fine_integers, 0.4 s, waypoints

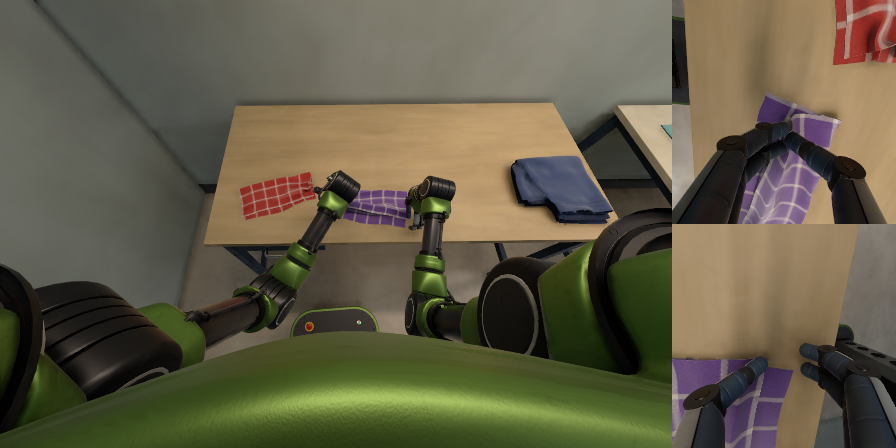R 466 -320 843, -23 -2 -97, -97 -10 23, 34, tips 0 -26 145, 12 25 147, -12 25 146. L 543 -51 884, 5 0 -100, 100 3 5, 0, tips 0 9 144, 12 -2 146, -12 -3 146. Base. Camera 94 -6 1661, 42 -3 -91, -8 -100 0
46646,-31986,84347,22053,-19812,-2350,3402,0,-2609,14514,1151,2498,14658,-1152,2509,14640,54306,-5129,88417,21601,22260,544,0,0,940,14371,1151,-237,14558,-1151,-316,14551,0,0,0

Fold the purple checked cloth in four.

46482,-32024,84122,22005,-19770,-2424,3464,0,-2724,14608,1152,2499,14624,-1151,2576,14641,54282,-5039,86919,22964,22008,-588,0,0,-201,13849,1151,657,14097,-1151,604,14115,15,-5,0
